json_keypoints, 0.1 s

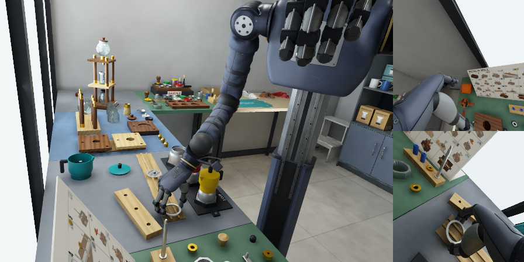R 372 -269 21, 0 0 -100, 93 -36 0, 54, tips 15 11 124, 24 80 126, 6 80 126, -10 40 66, -21 39 60. L 630 40 536, 0 0 -100, -100 0 0, 96, tips 15 12 123, 21 -106 124, 4 -106 125, -13 -107 122, -28 -104 102. Base. Camera 949 86 538, -83 -43 -35, -50 86 11
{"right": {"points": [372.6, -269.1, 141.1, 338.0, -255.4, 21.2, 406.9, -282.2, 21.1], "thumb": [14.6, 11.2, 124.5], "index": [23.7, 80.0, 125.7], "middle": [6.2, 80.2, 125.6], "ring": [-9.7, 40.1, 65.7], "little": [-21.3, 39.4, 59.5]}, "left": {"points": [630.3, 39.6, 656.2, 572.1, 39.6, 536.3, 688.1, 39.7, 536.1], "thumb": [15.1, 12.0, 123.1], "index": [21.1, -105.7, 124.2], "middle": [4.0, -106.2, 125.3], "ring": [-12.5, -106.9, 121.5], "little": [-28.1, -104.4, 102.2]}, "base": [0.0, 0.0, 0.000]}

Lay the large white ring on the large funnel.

{"right": {"points": [372.6, -269.1, 142.5, 344.7, -258.0, 22.6, 400.2, -279.7, 22.5], "thumb": [15.7, 17.8, 124.5], "index": [23.7, 80.4, 125.7], "middle": [6.2, 79.5, 124.9], "ring": [-9.7, 40.1, 62.7], "little": [-21.3, 39.4, 56.5]}, "left": {"points": [630.3, 39.3, 656.2, 572.2, 39.3, 536.3, 688.2, 39.4, 536.1]}, "base": [0.1, -0.1, 0.000]}
